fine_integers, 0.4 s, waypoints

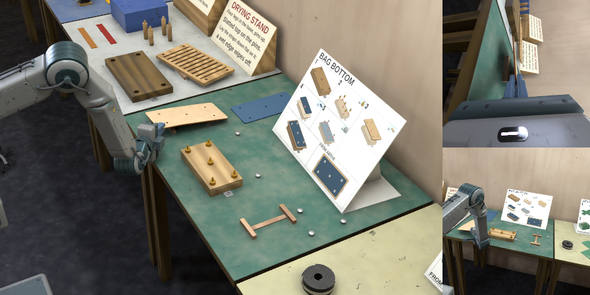R 673 46 47, 71 69 -14, 10 10 99, 3. Base. Camera 145 -1350 1090, 37 71 -60, 88 -47 0
67317,4611,4737,7893,18902,16374,321,0,0,0

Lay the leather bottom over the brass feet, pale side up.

67625,3809,8349,7635,16122,17406,0,-8,0,0
